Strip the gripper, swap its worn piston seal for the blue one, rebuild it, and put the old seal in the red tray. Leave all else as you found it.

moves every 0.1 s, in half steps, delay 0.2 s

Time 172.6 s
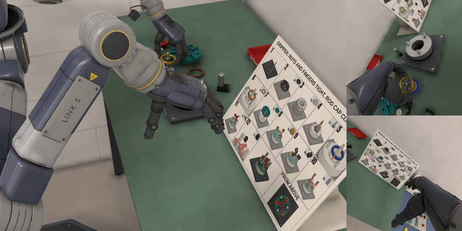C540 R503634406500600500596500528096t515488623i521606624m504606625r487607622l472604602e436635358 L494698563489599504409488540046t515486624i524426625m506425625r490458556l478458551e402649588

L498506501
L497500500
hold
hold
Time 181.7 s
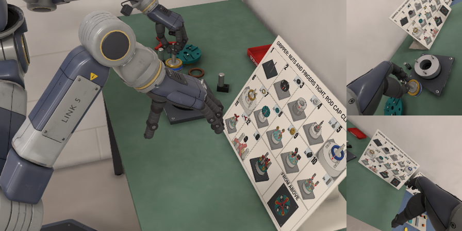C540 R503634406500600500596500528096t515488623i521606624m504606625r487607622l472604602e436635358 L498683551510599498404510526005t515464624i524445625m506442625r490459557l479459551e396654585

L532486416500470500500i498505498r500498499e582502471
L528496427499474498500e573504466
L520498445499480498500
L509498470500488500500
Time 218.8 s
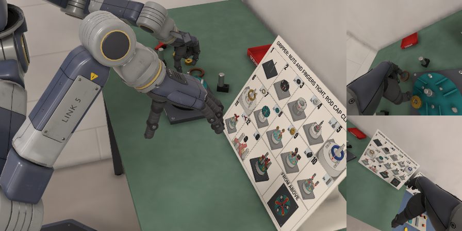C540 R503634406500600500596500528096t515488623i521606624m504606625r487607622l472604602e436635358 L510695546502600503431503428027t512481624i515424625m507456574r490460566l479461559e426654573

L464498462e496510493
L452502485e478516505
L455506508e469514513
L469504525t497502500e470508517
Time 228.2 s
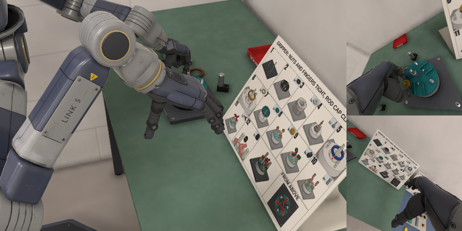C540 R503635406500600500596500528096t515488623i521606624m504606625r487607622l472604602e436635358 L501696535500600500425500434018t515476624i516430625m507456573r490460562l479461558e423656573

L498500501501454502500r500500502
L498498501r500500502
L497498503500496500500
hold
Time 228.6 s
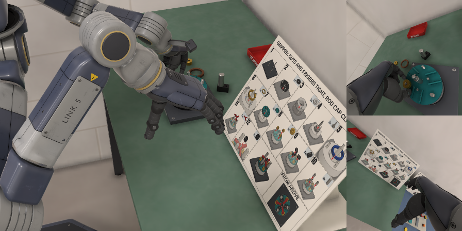C540 R503635406500600500596500528096t515488623i521606624m504606625r487607622l472604602e436635358 L501696535500600500454500411018t515476624i516430625m506457574r490460565l478461559e432658564

Lt500495500i499504500
L497500500
Lt500495500i499504500
Lt500495500i500505500
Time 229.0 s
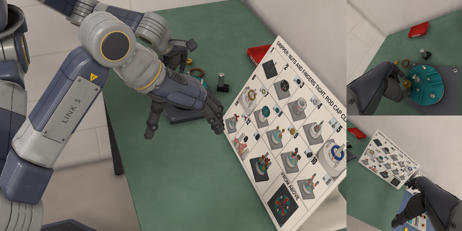C540 R503635406500600500596500528096t515488623i521606624m504606625r487607622l472604602e436635358 L501696536500600500455500411015t515474624i515432625m506457574r490460566l478461559e432658564

Lt501500500i500505500
Lt501498499i501503499
Lt501491497i502509497m500500499r500500498l501500499
Lt501484495i502514495m500500497r500500497l501500497
L498498501500514500500t501482495i502516495
L498498501499538498500m500500497r500500497
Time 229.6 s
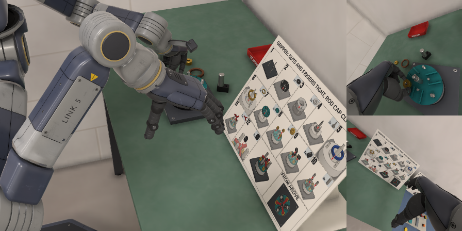C540 R503635406500600500596500528096t515488623i521606624m504606625r487607622l472604602e436635358 L501696535500600500455500411010t515471624i516435625m506457573r490460565l479461559e432658564

L498498501499554498500t502484495m500500497r500500497l501500498e465494542
L498498501502558499500m500500497l501499498
L498498501500560500500m500500497r500500497l500500498
L498498501499560498500m500500497l500500498e459486544
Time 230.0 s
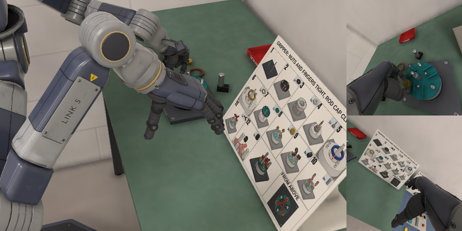C540 R503635406500600500596500528096t515488623i521606624m504606625r487607622l472604602e436635358 L501696535500600500431500428009t515470624i515436625m506456569r490460561l479461556e427657569

L498498501499546498500t500484495m500500497r500499497l500500498
L497498500499522498500
Lm500500497l500499498
L499498498
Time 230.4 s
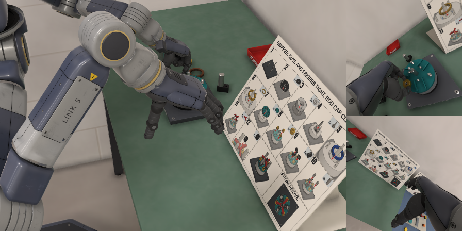C540 R503634406500600500596500528096t515488623i521606624m504606625r487607622l472604602e436635358 L501696536500600500409500458009t517470624i515436625m506456566r491460558l479460553e419655578

Lt499484495m500499498r499499499
Lt499492498i501508498m500499500r500499499
Lt501500500i500501500m500500501r500500501l500500501
Lt500502500i500499500r500501501
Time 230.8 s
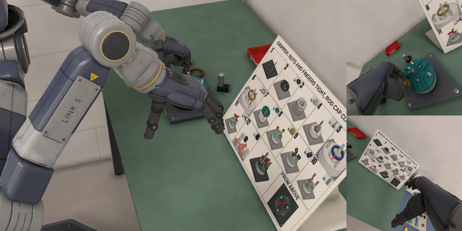C540 R503634406500600500596500528096t515488623i521606624m504606625r487607622l472604602e436635358 L501696536500600500409500459009t516470624i515436625m506456563r490459557l479460552e418655578

Lt500503500i500497500m500501501
Lt500503500i500497500
hold
Lt500502500m500500504r500500502l501501502
Lt499502500i500499500m500500506r500500504l501502503
L497498503500486500500m500500503r500501504l500501505
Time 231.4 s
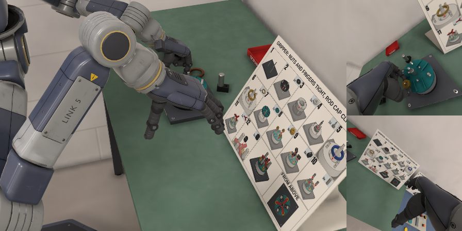C540 R503635406500600500596500528096t515488623i521606624m504606625r487607622l472604602e436635358 L501696535500600500409500459015t516474624i515432625m506457564r490459558l478460553e418655578

L498498501500462500500m500500506r500502503l500500504
L498500501500446500500r500501503e541510461
L497500500501440502500l500500502
L497500500501440502500
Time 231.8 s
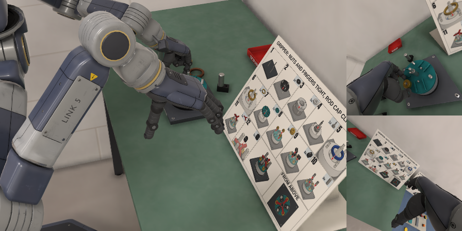C540 R503634406500600500596500528096t515488623i521606624m504606625r487607622l472604602e436635358 L501696536500600500413500452017t515475624i515430625m506457569r490460562l479461556e421656575

L498500501500442500500m500499501r500499501
L498498501500454500500r500499501
L497498500500478500500r500499501
Lm500500501
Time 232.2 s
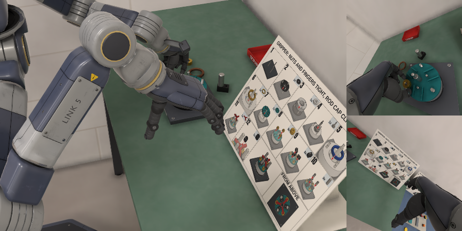C540 R503635406500600500596500528096t515488623i521606624m504606625r487607622l472604602e436635358 L501696535500600500442500418017t515476624i515430625m506457573r490461564l478461559e430658566

Lt500501500r500500501
Lt500496500i500505500
hold
Li500505500
Lt500496500i500506500
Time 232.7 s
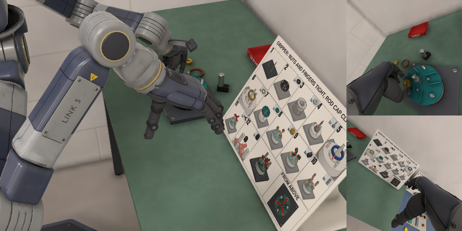C540 R503635406500600500596500528096t515488623i521606624m504606625r487607622l472604602e436635358 L501696535500600500455500411017t515475624i515431625m506457574r490460566l478461559e432659563

Li500501500
Lt501500500i500503499
Lt501494498i502509497m500500499r500500499
Lt501488496i502516495m500500497r500500497l501499497
Lt501483495i503518494
Lm500500497r500500497
L497498500500514500500m500500497r500500497l501500498e496494514
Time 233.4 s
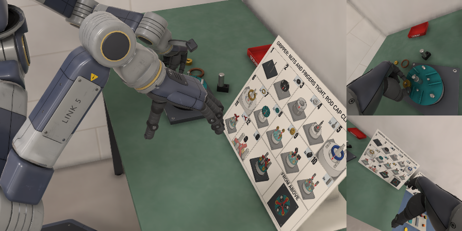C540 R503635406500600500596500528096t515488623i521606624m504606625r487607622l472604602e436635358 L501696535500600500455500411010t515471624i515436625m506456573r490460564l479461558e432659563

L498498501500538500500m500500497r500500497l500500498
L497498503500554500500t501485496m500500497r500500497l500500498
L497498503499558498500m500500497r500500497l500500498e459492544
L498500501499560498500
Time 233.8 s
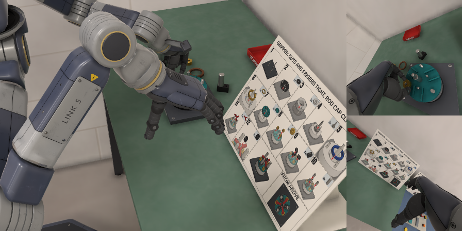C540 R503635406500600500596500528096t515488623i521606624m504606625r487607622l472604602e436635358 L501696535500600500439500420009t516470624i515436625m507456569r490460561l479460555e429658566

L497498500500560500500m500500497r500499498l500499498
L497498500500546500500
L499498498499522498500t497485495m500500497r499499498l500499498
Le498494507
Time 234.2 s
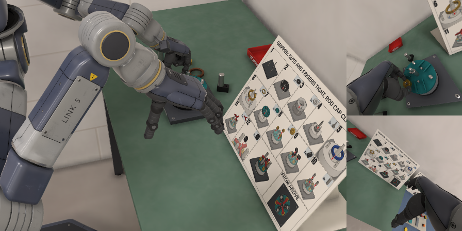C540 R503634406500600500596500528096t515488623i521606624m504606625r487607622l472604602e436635358 L501696536499600500411500454009t518470624i515436625m507456566r491460558l479460553e420656575

hold
Lt496485495i503518494m500499499r500498499l500499499
Lt498493498i502509498r500499500
Lt501500500i500500501m500500501r500500501l500500501
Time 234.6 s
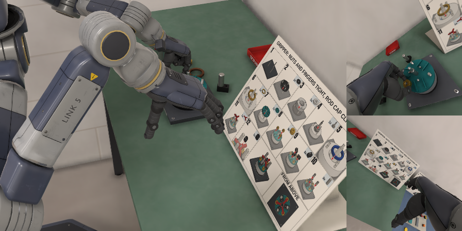C540 R503634406500600500596500528096t515488623i521606624m504606625r487607622l472604602e436635358 L501696536500600500409500458009t518470624i515436625m507456563r490458556l478458551e418655578

Lt500501500i500498500m500501501r500501501l500501501
Lt500503500i500498499
L498500501t500504500i500497499
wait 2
Lt498501500i500499500m500500505r500500502l501502502
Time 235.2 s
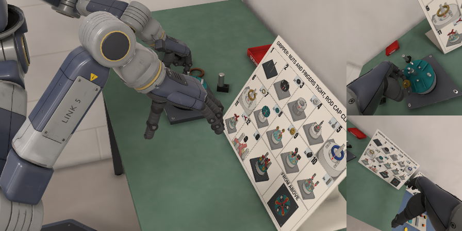C540 R503635406500600500596500528096t515488623i521606624m504606625r487607622l472604602e436635358 L501696535500600500409500459013t518472624i515433625m507456564r490459557l478459552e419655578

Lt497501500m500500506r500501506l501502503
Lm500501507l501501505
Lm499500505r500500503l500500504
Lt499501500m499500504r500500502l501500503
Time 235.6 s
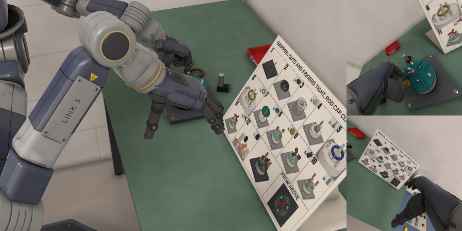C540 R503635406500600500596500528096t515488623i521606624m504606625r487607622l472604602e436635358 L501696535500600500409500458017t516475624i515431625m507457569r490460561l478461554e419655578

Lr500500502l500500502
L497490500
L497474500r500500502l500500502
L498468520500502500500t500502500i500498500
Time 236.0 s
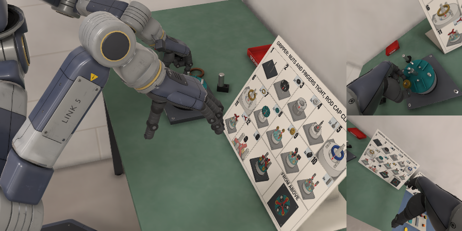C540 R503635406500600500596500528096t515488623i521606624m504606625r487607622l472604602e436635358 L501695535500600500409500458017t515476624i515430625m506457573r490460564l479461558e418655578

L496476552500504500500m500499501
L496490581500506500500e455484534
L495504598500508500500e444484536
L496512605500508500500e441486533
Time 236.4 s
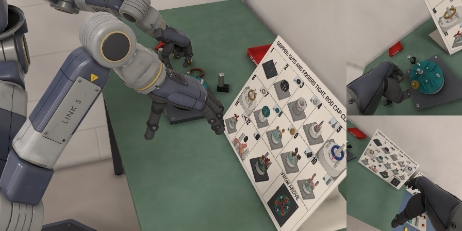C540 R503635406500600500596500528096t515488623i521606624m504606625r487607622l472604602e436635358 L501690543500600500408500460020t515478624i515428625m506457574r490460566l479461559e417653580

L497512606500506500500e446486526
L497512606500506500500e452484521
L496512605502508499500e458482519
L495522600500508497500e466486515
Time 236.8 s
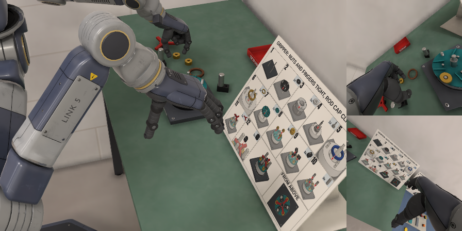C540 R503634406500600500596500528096t515488623i521606624m504606625r487607622l472604602e436635358 L500692562499600500406499465021t515478624i515428625m506456574r490460566l479461559e405650587

L497536593499506498500e476492509
L497548575500504500500e487502500
L497554547e495510494
L498544523502502499500
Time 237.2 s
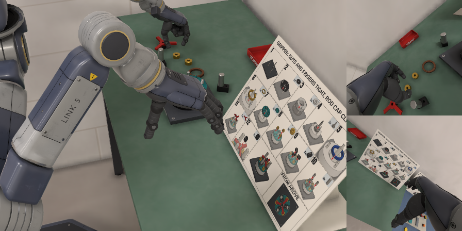C540 R503634406500600500596500528096t515488623i521606624m504606625r487607622l472604602e436635358 L500699587500600500404500471021t515478624i515428625m506456574r490460566l479461559e397647590

L498522507
hold
L497500500
hold
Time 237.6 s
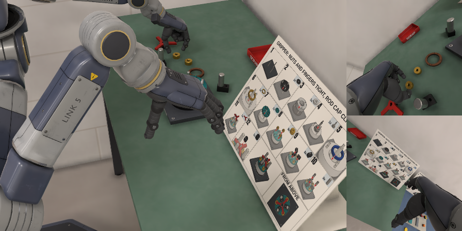C540 R503634406500600500596500528096t515488623i521606624m504606625r487607622l472604602e436635358 L500707591500600500404500472021t515478624i515428625m506456574r490460566l479461559e396648589

hold
L498512501
L498524504
L497524503
L498518501
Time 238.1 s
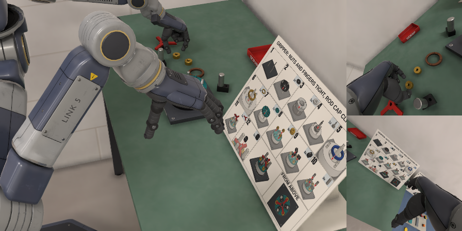C540 R503634406500600500596500528096t515488623i521606624m504606625r487607622l472604602e436635358 L500708591500600500404500472021t515478624i515428625m506456574r490460566l479461559e396649589

hold
L499502498
hold
Lt500495500i500504500
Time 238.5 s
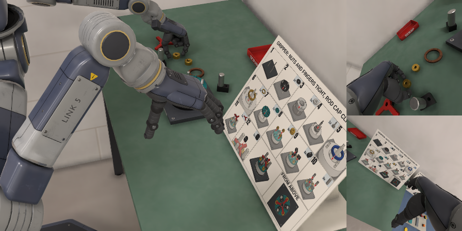C540 R503634406500600500596500528096t515488623i521606624m504606625r487607622l472604602e436635358 L500712592500600500404500472021t515478624i515428625m506456574r490460566l479461559e396651588

L497498500
Li500504500
Lt500496500i500505500
Lt500497500
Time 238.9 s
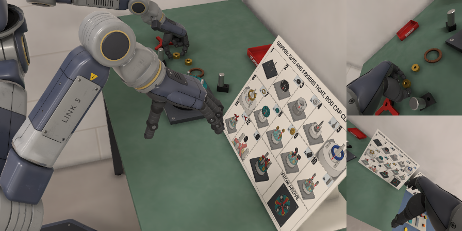C540 R503634406500600500596500528096t515488623i521606624m504606625r487607622l472604602e436635358 L500712592500600500404500472016t515474624i515431625m506456574r490460566l479461559e396651588

Lt500497500i500505500
Lt500496500i499500500
Lt500497499i500504499
Lt500493498i501508498m500500498r500499498l500500498
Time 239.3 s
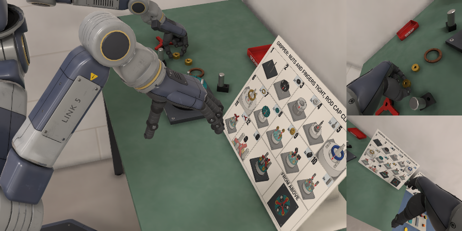C540 R503634406500600500596500528096t515488623i521606624m504606625r487607622l472604602e436635358 L500712592500600500404500472011t515471624i515434626m506456574r490460566l479461559e396651588

Lt501490497i502513496m500500497r500500497l501500497
Li502511497m500500497
Lt501489497i502511497m500500497r500500497l501499497
Lm500500497r500500497
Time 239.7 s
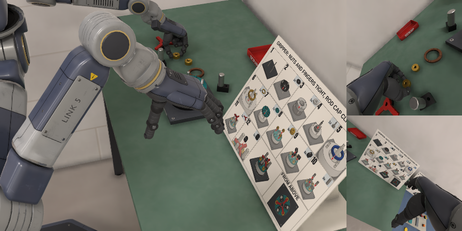C540 R503634406500600500596500528096t515488623i521606624m504606625r487607622l472604602e436635358 L500712592500600500404500472010t515470624i515435625m506456572r490460563l479461557e396651588

Li501511497m500500497l500500498
Lm500500497r500500497l500500498
L499494498
L499486498m500500497r500499497l500499498
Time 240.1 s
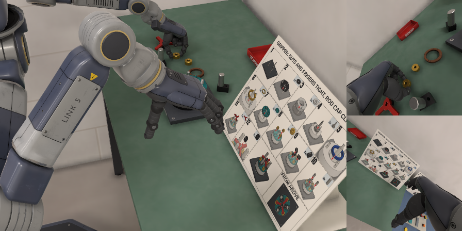C540 R503634406500600500596500528096t515488623i521606624m504606625r487607622l472604602e436635358 L500712592500600500404500472010t515470624i516435625m506456569r490460560l479460555e396651588

L498466491
L500442474500502500500m500500497l500499498e501478514
L502434449500506500500m500500497r499499499
L505444424498510501500
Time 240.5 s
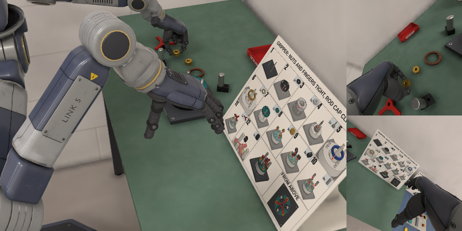C540 R503634406500600500596500528096t515488623i521606624m504606625r487607622l472604602e436635358 L500707590500600500404500472010t515470624i515435625m506456565r490459558l479460552e396650588

L506454407498510501500
L508460400500510500500m500499499r500499499l500499499e533496499
L507464398500512500500e540494498
L505464400500512500500e545494494
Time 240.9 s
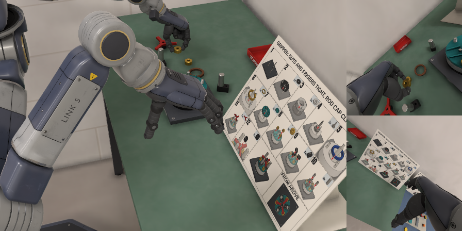C540 R503634406500600500596500528096t515488623i521606624m504606625r487607622l472604602e436635358 L501695573500600500402500478010t515470624i515435625m506456563r490458557l478459551e399647590

L505464400500510500500e551494489
L507464401500510500500e557492487
L505464400500512500500e561492483
L505466400498512501500e566490479
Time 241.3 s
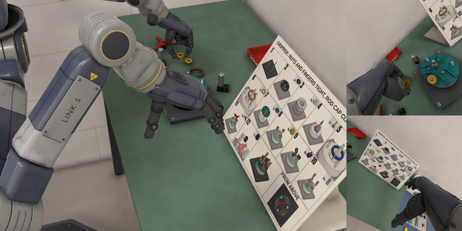C540 R503634406500600500596500528096t515488623i521606624m504606625r487607622l472604602e436635358 L503688551500600500401500487010t515470624i515435625m506455562r490458556l478458551e408646588

L507482401498512501500e565496472
L505508402499510498500e556506464
L505530418499508498500
L503544443500506500500
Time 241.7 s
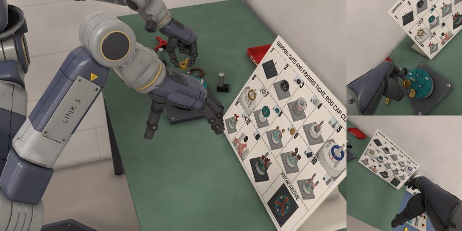C540 R503635406500600500596500528096t515488623i521606624m504606625r487607622l472604602e436635358 L505683529500600500400500495010t515470624i515435625m506455562r490458556l478458551e422645584

L499540470500504500500
L498520488
hold
hold
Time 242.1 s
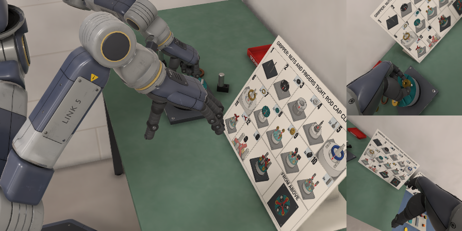C540 R503635406500600500596500528096t515488623i521606624m504606625r487607622l472604602e436635358 L506691518499600500400499499010t515470624i515435625m506455562r490458556l478458551e428648577

L496498501
hold
hold
hold
L497510500
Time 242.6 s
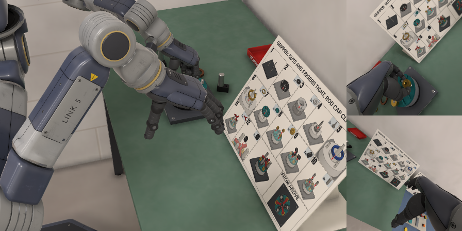C540 R503635406500600500596500528096t515488623i521606624m504606625r487607622l472604602e436635358 L506691518500600500400500499010t515470624i515435625m506455562r490458556l478458551e428649577

L496518498
L496518498
L498512501500504500500
L498506501500520500500e495490512
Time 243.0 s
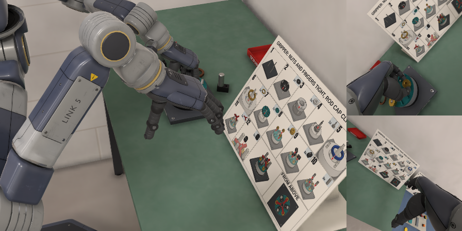C540 R503635406500600500596500528096t515488623i521606624m504606625r487607622l472604602e436635358 L506694517500600500400500499010t515470624i515435625m506455562r490458556l478458551e427650577

L497502500499536498500
L497498500499544498500
L497498500500546500500e498468525
L497498500500546500500
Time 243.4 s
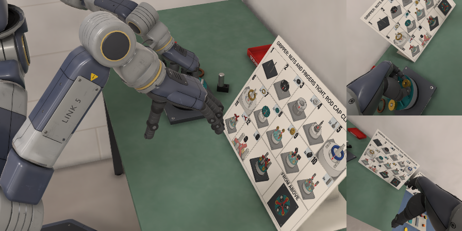C540 R503634406500600500596500528096t515488623i521606624m504606625r487607622l472604602e436635358 L506695518500600500401500514010t515470624i515435625m506455562r490458556l478458551e426648579

L497498500500542500500t500492498i501509498r500499500
L497498500499526498500t500497499i500503499r500499500
Lt500501500i500499500r500501500
Lt500502500i500498500r500501500
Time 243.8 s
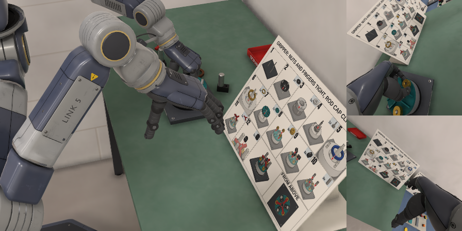C540 R503635406500600500596500528096t515488623i521606624m504606625r487607622l472604602e436635358 L506695518500600500411500546010t515470624i515435625m506455562r490458556l478458551e426642583

Lt500503500i500497500
Lt500504500i500496500
Lt500510500i500491500m500501505r500500503l500502503
Lm500502507r500501503l500501503
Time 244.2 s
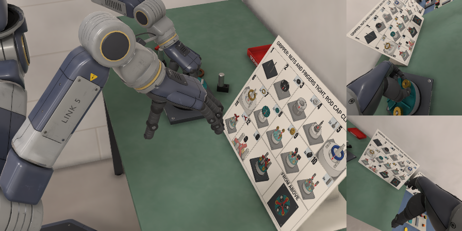C540 R503634406500600500596500528096t515488623i521606624m504606625r487607622l472604602e436635358 L506695517500600500413501549014t515473624i515433625m506455562r490458556l478458550e425642584

Lm500502508r500501507l501502506
L497500503m500500506l501501503
Lt499505501m500499505l500500502
Lr500500502l501501503
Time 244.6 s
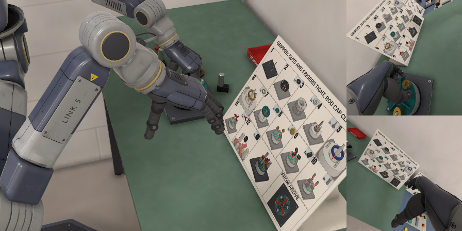C540 R503635406500600500596500528096t515488623i521606624m504606625r487607622l472604602e436635358 L506695517500600500413500549024t516479624i515424625m506457570r490459561l478460555e425642584

L498500501t499506501m500500502r500500502
L506498498499500498500t498507500r500500502
L516496494496500495500m500500501l500500501
L526494500498496494500t498505500r500500501l500499501e513496494
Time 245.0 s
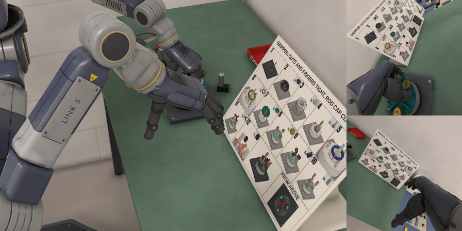C540 R503635406500600500596500528096t515488623i521606624m504606625r487607622l472604602e436635358 L507695517500600500413500549026t516481624i515424625m506456574r490459565l479461558e426642583

L528494506499492496500t499501500
L529496504499488498500t500498500l500500501
L529498497500488500500t501494500
L531498485500488500500t502492500
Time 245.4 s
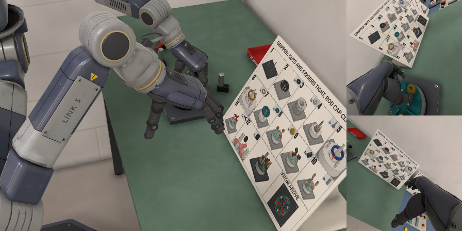C540 R503635406500600500596500528096t515488623i521606624m504606625r487607622l472604602e436635358 L512694517503600498411503545034t514489624i515424625m506456574r490459566l479461559e428641582

L531498472499488498500t504490500
L507498455499490498500t506490500
L479498452500488500500t503496500
L456498482500488500500t500501500e488512502
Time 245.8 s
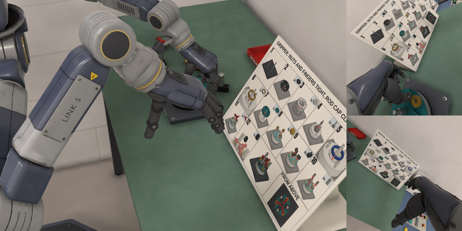C540 R503634407500600500596500528096t515488623i521606624m504606625r487607622l472604602e436635358 L519695515503600498408503538029t513484624i515424625m506456574r490459566l479461560e434642578

L449498516500488500500e465512521
L465498539500488500500e462510523
L484500544500490500500e473504517
L503502539500492500500t498501500e487496513
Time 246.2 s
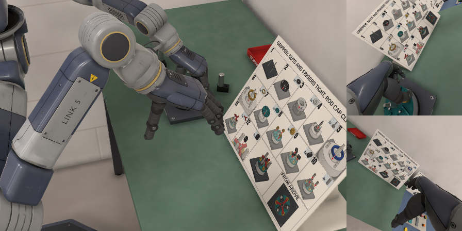C540 R503634406500600500596500528096t515488623i521606624m504606625r487607622l472604602e436635358 L511694511503600499404503529027t516482624i515424625m506456574r490459566l479461560e431645578

L518502532502494499500t495501500e499494506
L528502521t494498500
L534500506t494493499
L539498491t496490499
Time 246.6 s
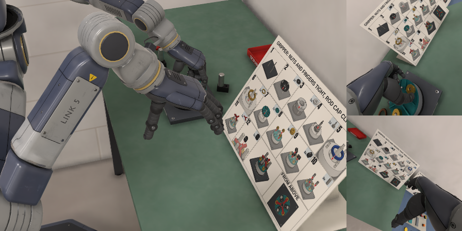C540 R503634406500600500596500528096t515488623i521606624m504606625r487607622l472604602e436635358 L512694518503600499403503523035t517490625i515424625m506456574r490459566l479461560e428645580

L538498474t500488499
L513498453t503493500
L482498447t503499500
L456500474500500500500t503502501e491508502
